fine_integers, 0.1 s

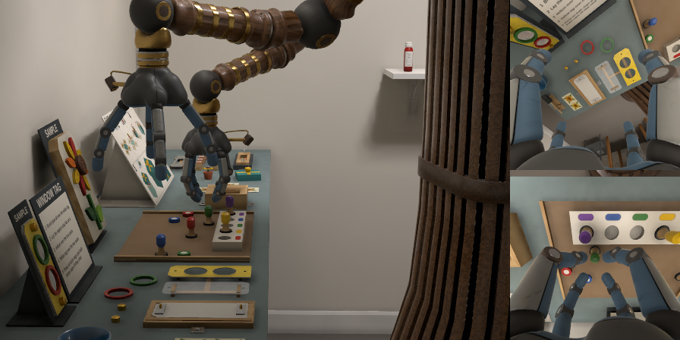R 485 -339 890, 0 0 -100, 85 53 0, 46, tips 0 -33 178, 33 0 179, 0 33 179, -33 0 179. L 657 163 1079, 0 0 -100, 0 -100 0, 195, tips 0 110 179, 110 0 179, 0 -110 179, -110 0 179. Base. Camera 778 1675 1365, -20 -96 -20, -98 20 0
48479,-33949,89033,-15250,-27438,-58,4594,0,-3269,17845,3292,-43,17878,-3,3285,17888,-3283,7,17891,65695,16341,107891,-31390,13,25,19540,0,10970,17886,10980,1,17880,0,-10981,17880,-10984,-1,17878,0,0,0

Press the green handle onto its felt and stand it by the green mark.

48490,-33944,89040,-15250,-27456,-54,4604,0,-3278,17845,3306,-42,17874,-3,3297,17884,-3362,7,17824,65751,16356,107871,-31391,10,43,19540,0,10970,17886,10980,1,17880,0,-10981,17880,-10984,-1,17878,12,3,5
